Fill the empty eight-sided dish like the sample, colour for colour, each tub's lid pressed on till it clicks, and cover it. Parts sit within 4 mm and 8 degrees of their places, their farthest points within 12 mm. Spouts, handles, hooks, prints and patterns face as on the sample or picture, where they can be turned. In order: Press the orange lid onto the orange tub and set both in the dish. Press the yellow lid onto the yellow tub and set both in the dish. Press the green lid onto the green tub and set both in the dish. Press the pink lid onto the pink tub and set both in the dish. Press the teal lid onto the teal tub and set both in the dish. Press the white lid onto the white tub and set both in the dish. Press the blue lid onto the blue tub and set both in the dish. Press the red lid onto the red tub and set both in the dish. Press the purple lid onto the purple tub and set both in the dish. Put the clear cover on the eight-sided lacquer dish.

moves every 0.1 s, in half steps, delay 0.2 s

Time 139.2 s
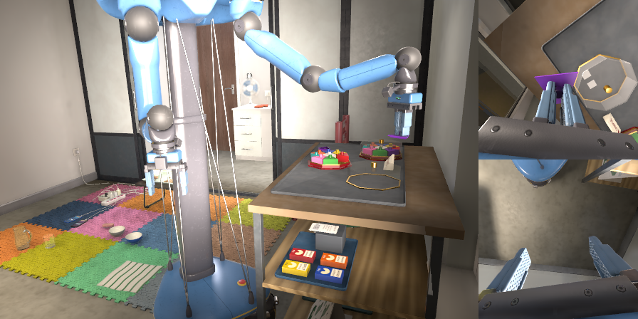C513 R440580502500600500599500489094e410539584 L628548529499600501465499594013e562500587

Re523486438
L540380470475500469500
hold
R496502502 L540378470
hold
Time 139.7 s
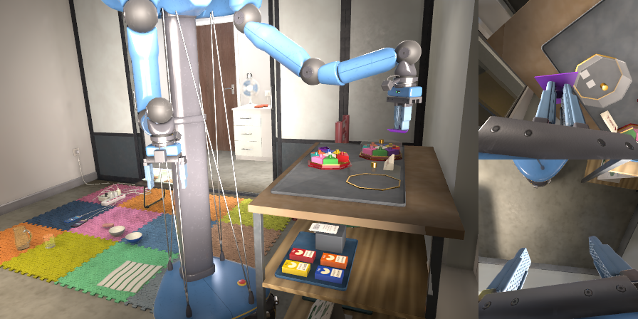C513 R441576502500600500599500489094e410533584 L628545529499600501465499594013e562494588

hold
L536388482476496472500
L532398496476492472500
L526416526479484475500
L519432556482476477500
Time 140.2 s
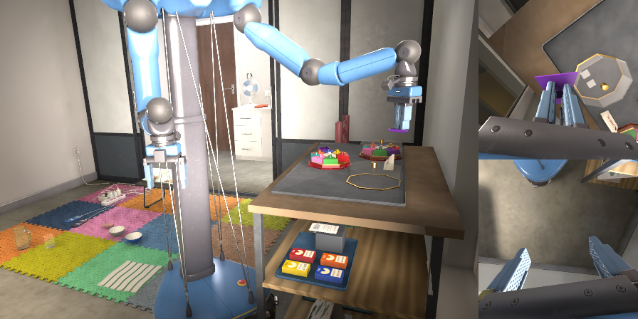C513 R440576502500600500599500489094e410533584 L628545530499600501464499593013e562495588

L513448577484468481500
L508462590487460483500
L502478598487454483500
L500494602487452483500
L496506604492450487500
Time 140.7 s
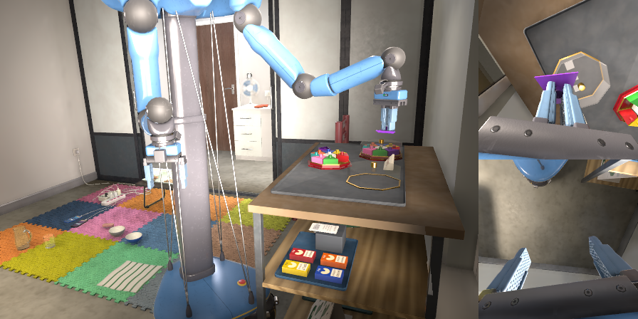C513 R440576502500600500599500489094e410533584 L624549550499600500442499581013e555509601

L492514606494448491500
L489520606496450495500
L488526608498450499500
L485528608500450503500
L484530607499450504500
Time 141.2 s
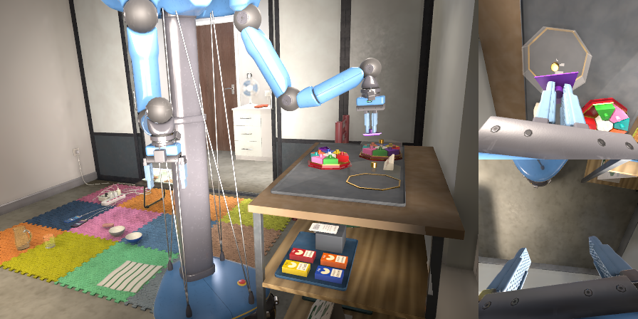C513 R440576502500600500599500489094e410533584 L621555576505600498413505549013e544522618

L482532609501450506500
L481534610501450508500
L482532609501450506500
L484532607500450503500
L484532610500452500500
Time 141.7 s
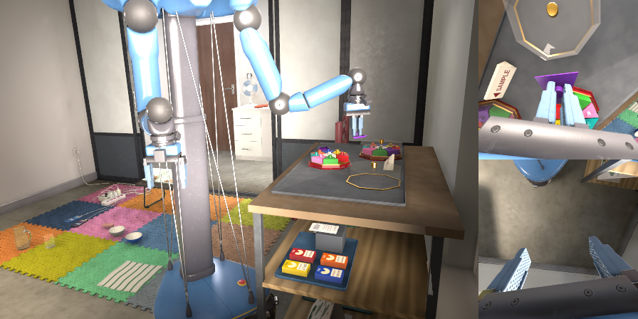C513 R440576502500600500599500489094e410533584 L617564608502600499400502499013e536528629

L484532610500450500500
L484530607500450500500
L484530607502452501500
L485530608502452501500
L485532608499450502500
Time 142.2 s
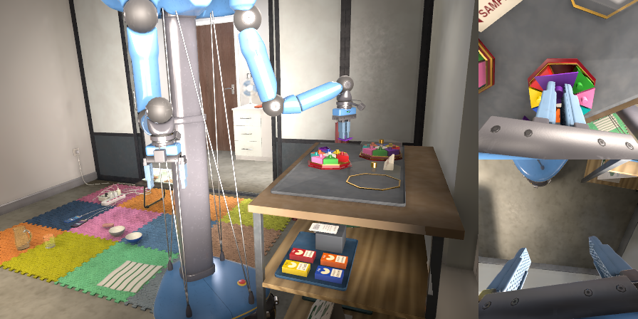C513 R440576502500600500599500489094e410533584 L613571633501600499410501457013e529530637

L485530608500450500500
L484530610500450500500
L486528611500452500500
L485524608500454500500
L487520602502462501500
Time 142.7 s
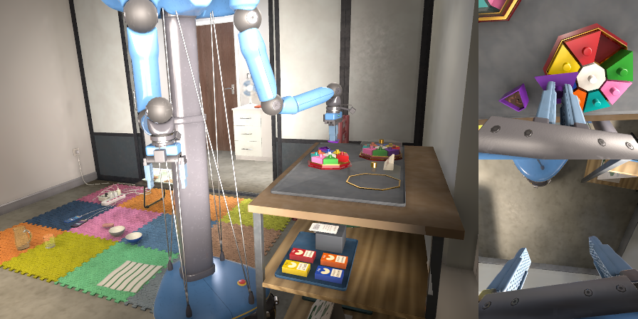C513 R440576502500600500599500489094e410533584 L608580665501600499443500418013e529529645

L487518592502470501500
L491512570500480500500
L494508545500488500500
L498506523502494501500
L499502509
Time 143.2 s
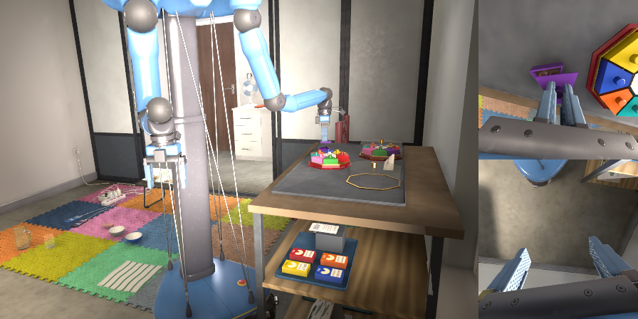C513 R440576502500600500599500489094e410533584 L605585689501600499472499404013e533527654

L500502503500500500500
hold
R496504505
L499516504
L501532506
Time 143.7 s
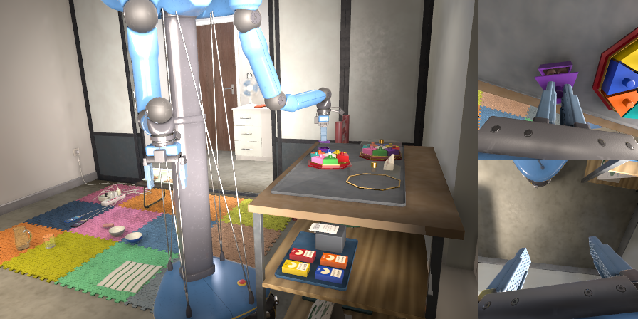C513 R440576502500600500599500489094e410533584 L604585693501600500476500403013e533526655

L501538506
L500534503
L500526503
L498522503
L499514504
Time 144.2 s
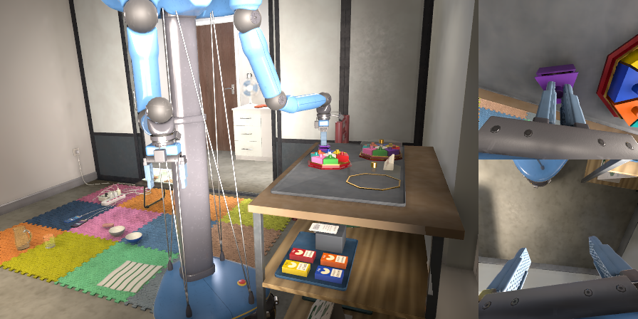C513 R440576502500600500599500489094e410533584 L604592693501600500475500403013e534526656

hold
hold
hold
L499516502
L499526502
L499528502
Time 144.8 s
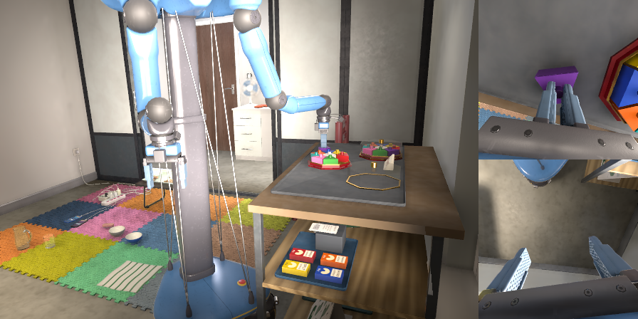C513 R440576502500600500599500489094e409533584 L604594693501600500475500403013e534525656

hold
L499518502
L499512502
L499510502
hold
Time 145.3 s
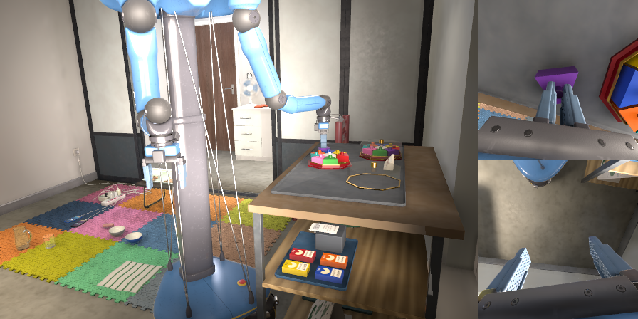C513 R440576502500600500599500489094e409533584 L604594693501600500475500403013e535525656

hold
L499490502
L499468502
L502444501
L499430494499502502500
